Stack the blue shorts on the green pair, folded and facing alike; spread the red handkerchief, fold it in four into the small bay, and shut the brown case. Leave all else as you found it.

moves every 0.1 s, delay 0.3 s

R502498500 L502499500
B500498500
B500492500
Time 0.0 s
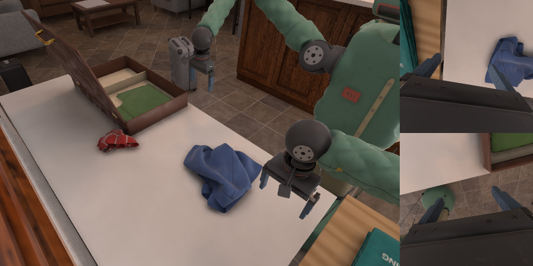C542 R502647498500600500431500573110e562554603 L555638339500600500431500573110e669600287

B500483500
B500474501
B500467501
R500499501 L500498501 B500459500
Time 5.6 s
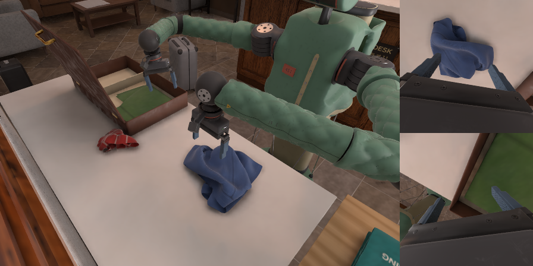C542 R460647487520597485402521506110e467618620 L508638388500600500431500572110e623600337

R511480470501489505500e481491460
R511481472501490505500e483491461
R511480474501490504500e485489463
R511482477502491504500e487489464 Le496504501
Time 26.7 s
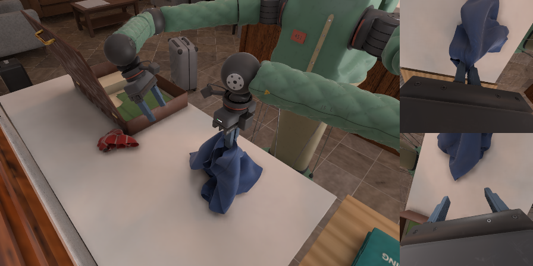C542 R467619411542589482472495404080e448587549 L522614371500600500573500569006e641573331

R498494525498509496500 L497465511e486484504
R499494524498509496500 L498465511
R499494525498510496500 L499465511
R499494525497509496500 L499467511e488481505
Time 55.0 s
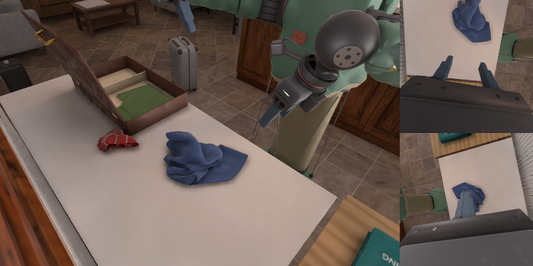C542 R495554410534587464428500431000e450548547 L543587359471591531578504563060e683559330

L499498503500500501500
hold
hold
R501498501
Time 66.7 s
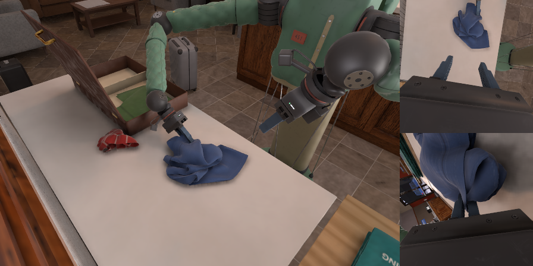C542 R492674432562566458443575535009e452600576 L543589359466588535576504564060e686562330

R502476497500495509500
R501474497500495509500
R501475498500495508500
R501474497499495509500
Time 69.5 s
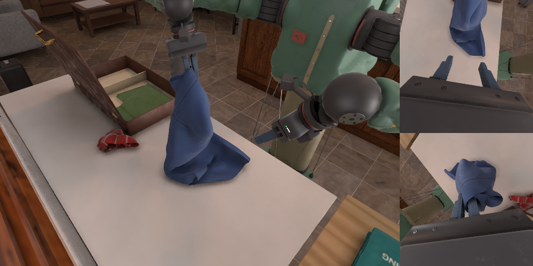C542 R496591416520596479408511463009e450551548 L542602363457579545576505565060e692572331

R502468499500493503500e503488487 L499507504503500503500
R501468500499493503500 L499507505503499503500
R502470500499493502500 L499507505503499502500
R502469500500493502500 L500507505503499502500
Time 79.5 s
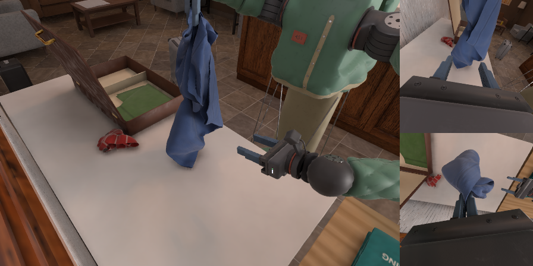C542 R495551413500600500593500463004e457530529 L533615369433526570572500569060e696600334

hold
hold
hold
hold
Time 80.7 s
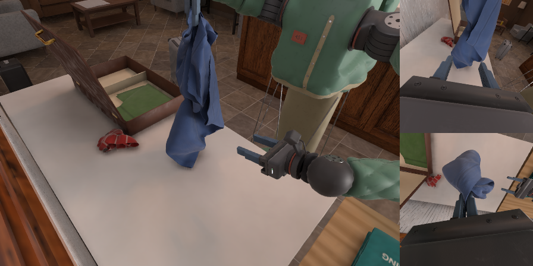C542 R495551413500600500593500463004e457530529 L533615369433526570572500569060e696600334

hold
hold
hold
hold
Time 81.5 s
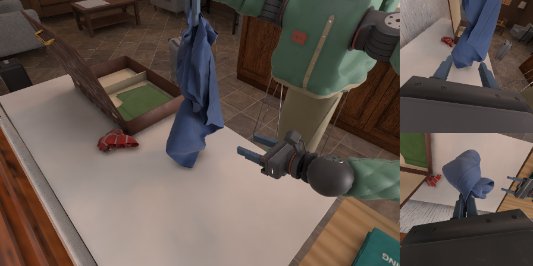C542 R495551413500600500593500463004e457530529 L533615369433526570572500569060e696600334

L475502501499515498500
L468503502499519498500
L469503502498519498500e431505496
L472502504498519498500
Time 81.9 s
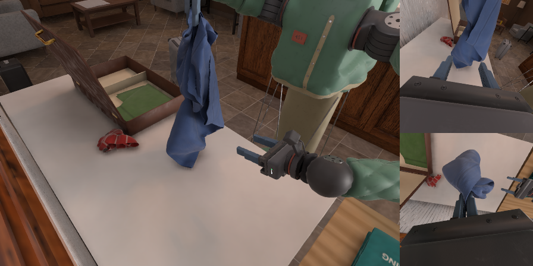C542 R495551413500600500593500463004e457530529 L530615369439527574577500564060e687602333

L473500506498519499500
L476501509499518500500
L479500511499517501500
L482500514498517501500e443502509
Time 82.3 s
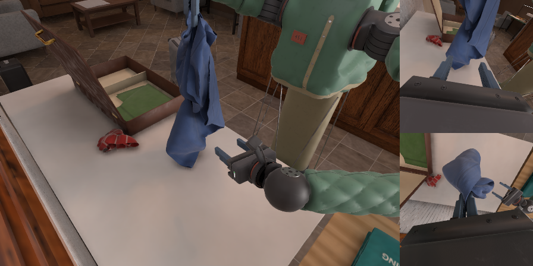C542 R495552413500600500593500463004e457529529 L517617369462529588592498540060e662603332

L484500517498517502500e446499510
L487499519498517502500e449498511
L488499519498517501496
L488498519497518501500
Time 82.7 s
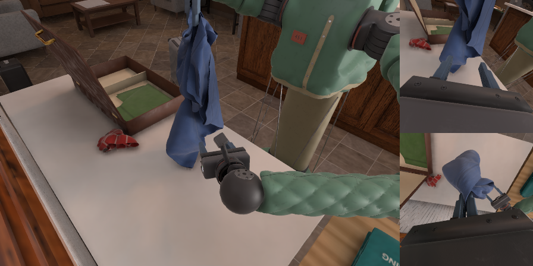C542 R495551413500600500593500463004e457529529 L509618374485531594599500516060e641603334

L489499519497518501495
L489499519497518500500e448495519
L489500518497518499500e448494521
L489499518497519499500e447494524
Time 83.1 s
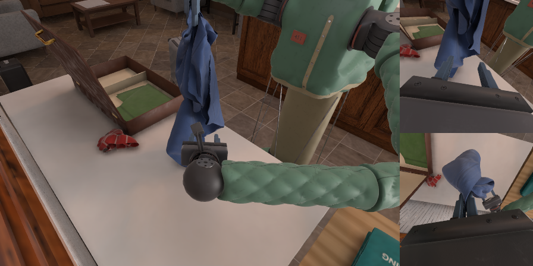C542 R495552413500600500593500463004e457529529 L503618381509533594599502490054e623602339

L490499516497517500500e451493523
L494498510498511500500e468495517
L500498504499504500497e482502510
Le491504506
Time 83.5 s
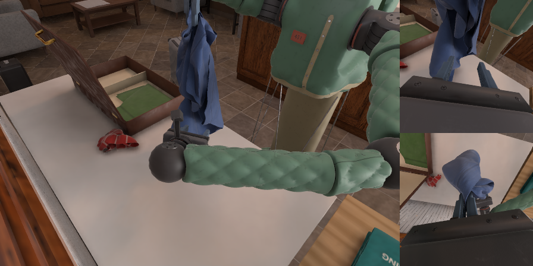C542 R495552413500600500593500463004e457529529 L497618389536537586592500461054e605598346

hold
hold
hold
hold
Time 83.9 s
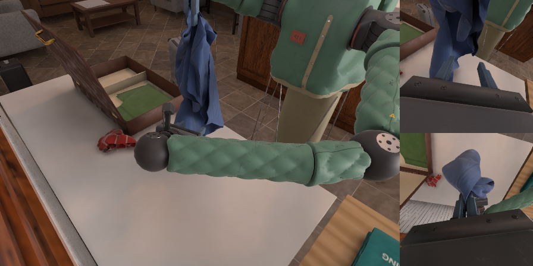C542 R495552413500600500593500463004e457529529 L497618390539538584591500458051e603598347

hold
hold
hold
hold
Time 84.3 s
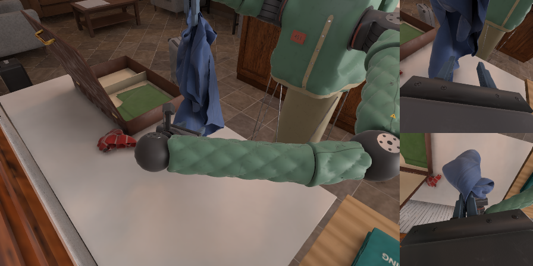C542 R495552413500600500593500463004e457529529 L497618390539538584591500458051e603598347

hold
L502499499
hold
L502499499
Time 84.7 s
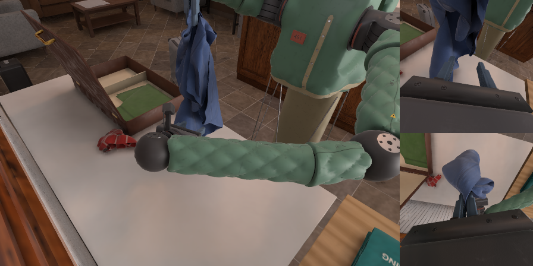C542 R495552413500600500593500463004e457529529 L497618390539538584591500458051e603598347

hold
hold
hold
hold
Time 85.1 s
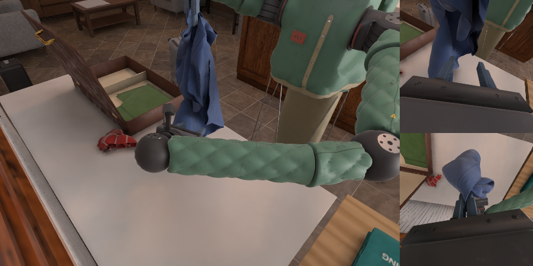C542 R495552413500600500593500463004e457529529 L497618389539538584591500458051e603598347

hold
hold
hold
hold
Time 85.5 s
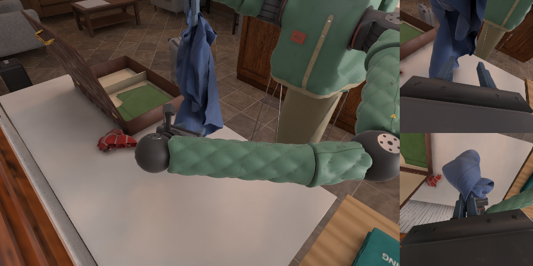C542 R495552413500600500593500463004e457529529 L497618389539538584591500458051e603598347

hold
hold
hold
hold
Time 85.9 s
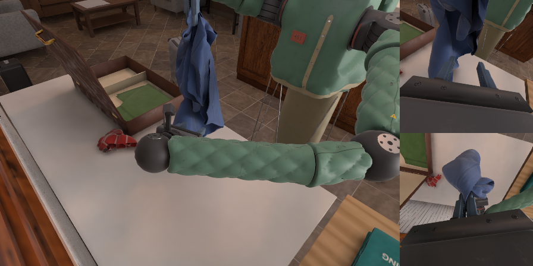C542 R495552413500600500593500463004e457529529 L497618389539538584591500458051e603598347

hold
hold
hold
hold
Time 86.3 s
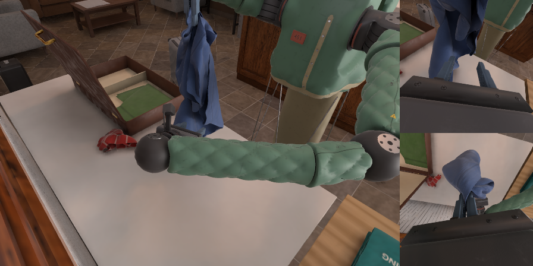C542 R495552413500600500593500463004e457529529 L497618389539538584591500458051e603598347

L506500507
L511502513
L513503515
L513502515e503506500
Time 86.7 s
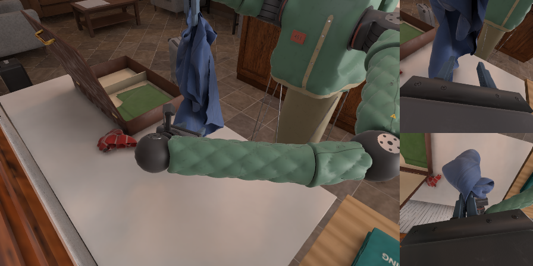C542 R495552413500600500593500463004e457529529 L497618389539538584591500458051e604599347

L513503515e502506500
L513503515e503506500
L515504516e505507499
L516504517
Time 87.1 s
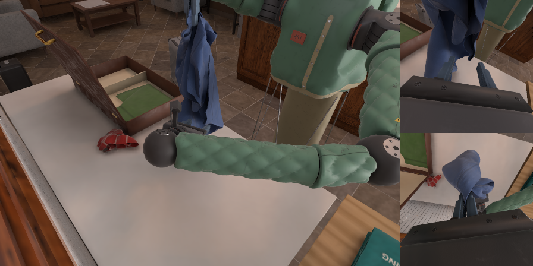C542 R495551413500600500593500463004e457529529 L502620396539538584591500458051e608601345

L517505517
L515504516
L512503512
L508501508
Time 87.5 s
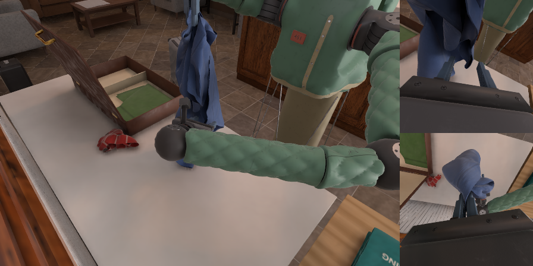C542 R495552413500600500593500463004e457529529 L507622403539538584591500458051e613603343

L505500504
hold
hold
L501498500500500500495
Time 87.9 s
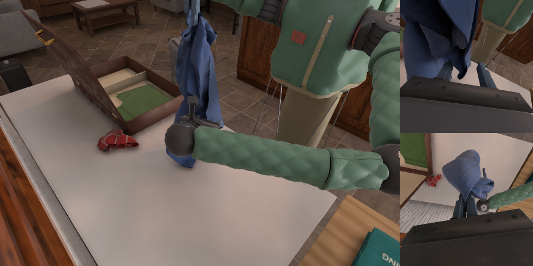C542 R495551413500600500593500463004e457529529 L511624407539538584591500458051e616605342

hold
hold
hold
L501498500500500500487
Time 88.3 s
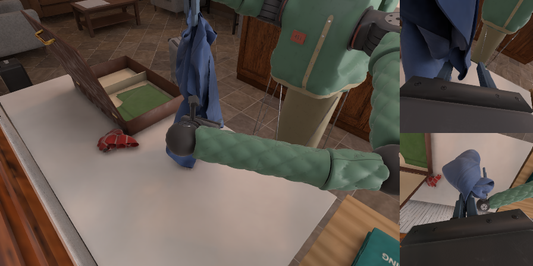C542 R495552413500600500593500463004e457529529 L512624407539538584591500458046e616605342

hold
L501499501500500500484
L502499501e494501503
L502499501500500500491e495499502
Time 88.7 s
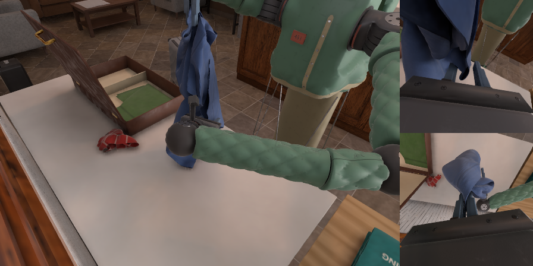C542 R495552413500600500593500463004e457529529 L511624407539538584591500458033e616605342

hold
L501498500500500500497
L501498500
L501498500500500501504
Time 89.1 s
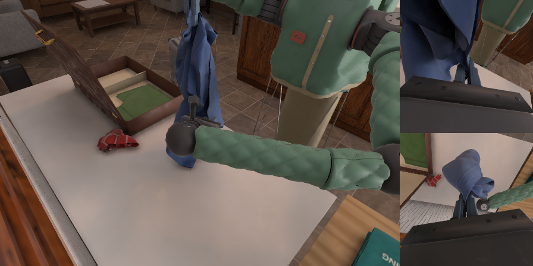C542 R495552413500600500593500463004e457529529 L512624407539538584591500458007e616604342

L501499501500500501495
L501499501500500500500
L502499501
hold
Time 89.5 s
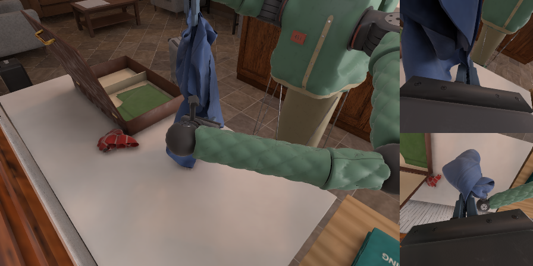C542 R495552413500600500593500463004e457529529 L511624407539538584591500458005e616604342

hold
hold
hold
hold
hold
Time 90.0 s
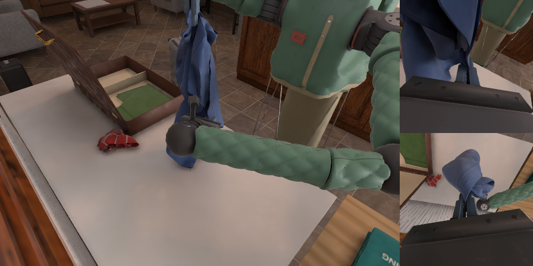C542 R495552413500600500593500463004e457529529 L512624407539538584591500458003e616604342

hold
R501499500500507500500 L505496493496497500500
R501501500500515500500 L509493485492493501500
R501502500500518500500e501499496 L512490481490491501500
R502502500500518501500 L513490482491491500500
R501502501500519501500 L511488482491491500500e517483491
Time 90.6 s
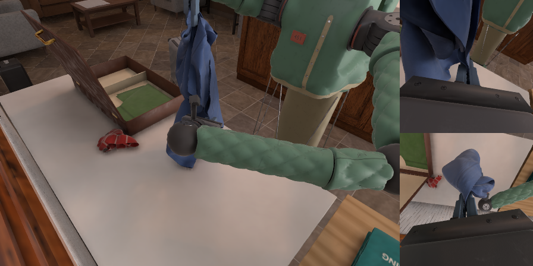C542 R494552413500600500589500454004e457529529 L513623404535542584593498462003e620602340

R499503501500519500500 L510488483490491500500e515483492
R498503501500519499500 L509488483490491500500e514483493
R498503501500519500500 L509487484491491499500e514485494
R498503501500519500500 L509485484491491499500e515484494
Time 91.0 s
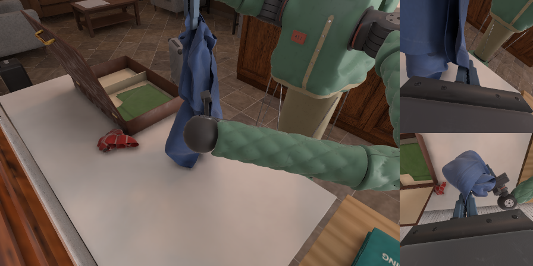C542 R494554413499600500573500432004e458527531 L518619397524554581597494475003e630594335

R499502501500519500500 L509485485491490499500e513485495
R499503501500519500500 L509484485491490499500e515484495
R498502501500518500500 L508483486492490500500e513485496
R498503502500518500500 L508484487492490499500e511487497
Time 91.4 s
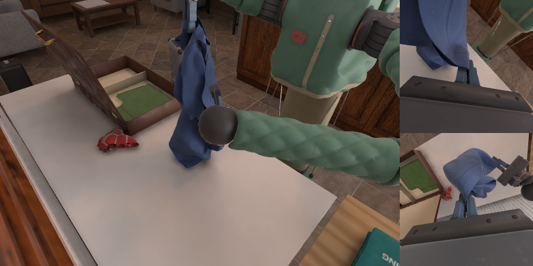C542 R493556413500600500552500415004e458526532 L521614390515564576599490489003e639587332

R497502502500519500500 L506483487492490499500e512484497
R497503502500519500500 L506483488492490499500
R497504502500518500500 L506482488492489499500
R497502502499519500500e499499498 L505479488492489499500
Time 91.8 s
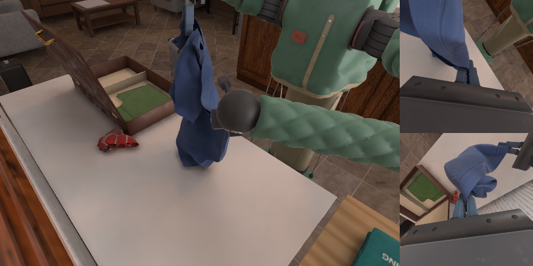C542 R492558413500600500528500404004e458525533 L524608384505572569599488505003e647579330

R496503503499519500500 L506480488492490499500
R495503504500518499500 L506478489490490498500
R495505504500518499500 L506479489489489497500
R494504504499519499500e500501500 L505476489489489496500
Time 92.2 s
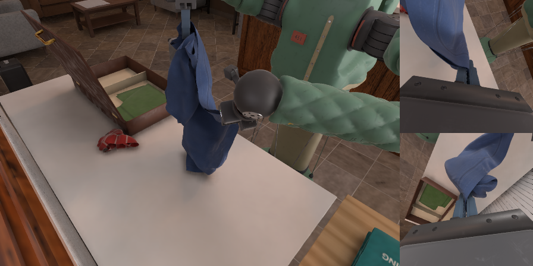C542 R490560413500600500501500400004e458524535 L526600378496580561597488521003e653571329

R494503504499519500500 L505475489489489496500
R494503505499518499500 L505474489488490496500
R493504505499518499500 L505474489487490496500
R492504505499519499500 L505474490487489496500e495474504
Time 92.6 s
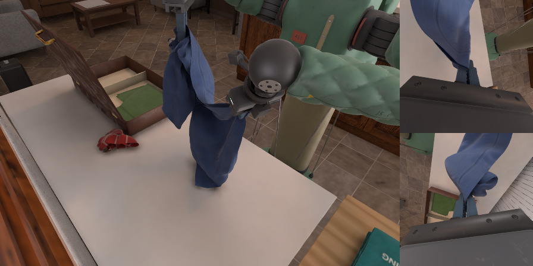C542 R488563415501600499474499403004e458524538 L528591373492588547592488538003e657562330

R492504506500519499500 L505472490486488495500e495471505
R492504506500518499500 L505471491486489496500e492471506
R492504506499518499500 L504470491485489496500
R492503505499518498500 L504470491485489496500
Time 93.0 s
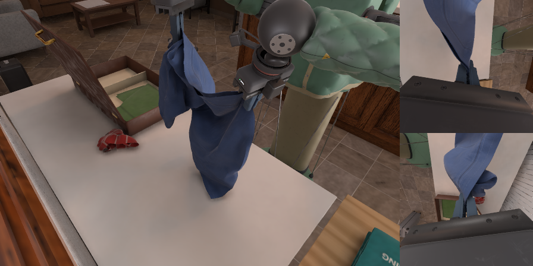C542 R484565416502600498450499413004e457525541 L530581368492596528584491554003e658550331

R492503505499517498500e499503501 L504472492486489496500
R494502504500511499500 L503481495491493498500
L501492499
L501498500
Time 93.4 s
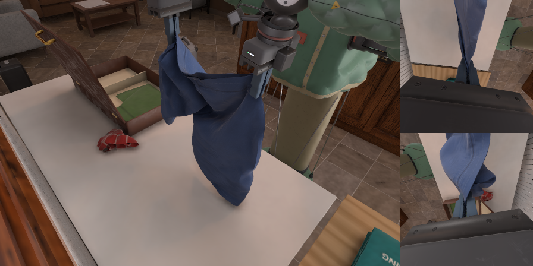C542 R481567418504600496429500429004e457525544 L532570364496600507574499567003e656538334

hold
hold
hold
L501498503
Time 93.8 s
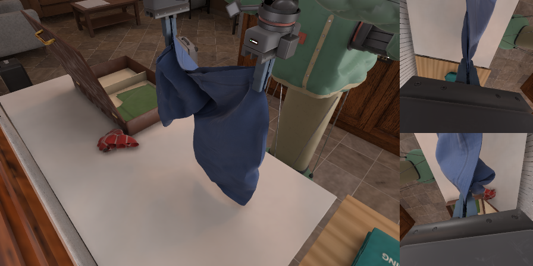C542 R480568418504600497427500431004e457525545 L532568363496600504573500569003e656536334

L500498503
hold
R501498501
hold
